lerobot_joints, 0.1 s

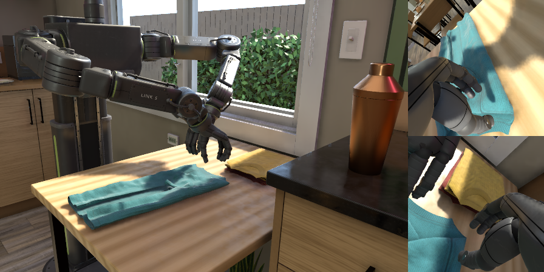R joints 82 14 -102 79 93 -39 -12, 524 90 90, -1 0 -100, 26 96 0, 34, tips 13 16 105, 18 62 106, 3 63 106, -11 63 102, -23 65 92. L joints 94 56 -122 115 110 -34 -49, 404 142 75, -1 0 -100, -2 100 0, 34, tips 13 -16 104, 18 -63 105, 3 -63 105, -11 -63 102, -23 -65 91. Torso joints 702. Base. Camera 1117 -579 421, -66 70 -28, 72 69 2
{"right_j1.pos": 82.4, "right_j2.pos": 13.5, "right_j3.pos": -102.0, "right_j4.pos": 78.9, "right_j5.pos": 93.0, "right_j6.pos": -38.7, "right_j7.pos": -12.4, "right_grip.pos": 42, "right_thumb_x.pos": 12.6, "right_thumb_y.pos": 16.3, "right_thumb_z.pos": 104.5, "right_index_x.pos": 17.8, "right_index_y.pos": 62.5, "right_index_z.pos": 105.6, "right_middle_x.pos": 3.1, "right_middle_y.pos": 62.9, "right_middle_z.pos": 105.6, "right_ring_x.pos": -10.6, "right_ring_y.pos": 63.1, "right_ring_z.pos": 101.8, "right_little_x.pos": -23.3, "right_little_y.pos": 64.7, "right_little_z.pos": 91.7, "left_j1.pos": 93.8, "left_j2.pos": 55.8, "left_j3.pos": -121.8, "left_j4.pos": 115.1, "left_j5.pos": 109.7, "left_j6.pos": -33.5, "left_j7.pos": -48.6, "left_grip.pos": 43, "left_thumb_x.pos": 12.6, "left_thumb_y.pos": -16.0, "left_thumb_z.pos": 104.3, "left_index_x.pos": 17.6, "left_index_y.pos": -62.9, "left_index_z.pos": 105.0, "left_middle_x.pos": 3.4, "left_middle_y.pos": -62.8, "left_middle_z.pos": 104.9, "left_ring_x.pos": -10.7, "left_ring_y.pos": -63.1, "left_ring_z.pos": 102.4, "left_little_x.pos": -23.3, "left_little_y.pos": -64.6, "left_little_z.pos": 91.5, "t1.pos": 701.7, "forward.pos": 0.0, "left.pos": 0.0, "turn_left.pos": 0.0}

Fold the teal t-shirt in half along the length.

{"right_j1.pos": 78.7, "right_j2.pos": 10.8, "right_j3.pos": -101.1, "right_j4.pos": 73.7, "right_j5.pos": 94.5, "right_j6.pos": -38.4, "right_j7.pos": -19.6, "right_grip.pos": 42, "right_thumb_x.pos": 12.6, "right_thumb_y.pos": 16.4, "right_thumb_z.pos": 104.5, "right_index_x.pos": 17.8, "right_index_y.pos": 62.4, "right_index_z.pos": 105.6, "right_middle_x.pos": 3.1, "right_middle_y.pos": 63.4, "right_middle_z.pos": 105.7, "right_ring_x.pos": -10.6, "right_ring_y.pos": 63.0, "right_ring_z.pos": 101.8, "right_little_x.pos": -23.2, "right_little_y.pos": 65.3, "right_little_z.pos": 91.7, "left_j1.pos": 89.8, "left_j2.pos": 53.2, "left_j3.pos": -120.3, "left_j4.pos": 111.8, "left_j5.pos": 111.4, "left_j6.pos": -33.9, "left_j7.pos": -54.1, "left_grip.pos": 43, "left_thumb_x.pos": 12.7, "left_thumb_y.pos": -15.6, "left_thumb_z.pos": 104.3, "left_index_x.pos": 17.6, "left_index_y.pos": -62.5, "left_index_z.pos": 105.0, "left_middle_x.pos": 3.4, "left_middle_y.pos": -63.0, "left_middle_z.pos": 104.9, "left_ring_x.pos": -10.7, "left_ring_y.pos": -62.9, "left_ring_z.pos": 102.4, "left_little_x.pos": -23.3, "left_little_y.pos": -64.5, "left_little_z.pos": 91.5, "t1.pos": 701.5, "forward.pos": -0.1, "left.pos": -0.1, "turn_left.pos": 0.0}
